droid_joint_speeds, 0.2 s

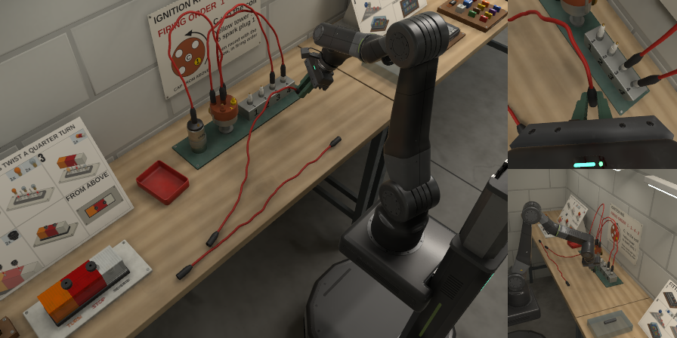R joints 16 22 89 32 55 -93, 537 -97 101, 39 33 -86, 84 -51 18, 16. Torso joints 385. Base. Camera -219 813 1118, 47 -43 -77, -70 -72 -3

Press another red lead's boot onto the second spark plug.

[-0.03, 0.08, -0.14, 0.70, -0.11, 0.04, 1.00, 0.000, 0.000, 0.000, 0.00]
